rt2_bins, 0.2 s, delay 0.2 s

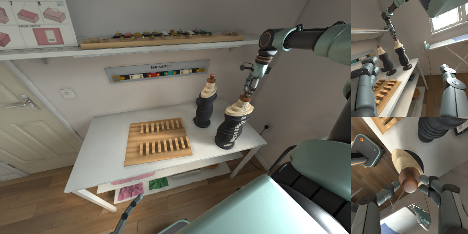R 451 -625 456, 0 -1 -100, 70 -72 1, 40, tips 0 -29 145, 12 28 146, -12 28 147. L 196 17 309, 15 -99 5, -90 -16 -40, 126, tips 0 75 145, 12 -74 147, -12 -74 147. Base. Head -26 43. Camera 126 -38 783, 66 -32 -68, -44 -90 0

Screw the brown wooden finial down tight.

0 128 128 128 128 128 206 174 128 128 128 128 128 128 128 128 128 128 128 128 128 128 128 0 128 128 128 128 128 128 128 128 128 128 128 128 128 128
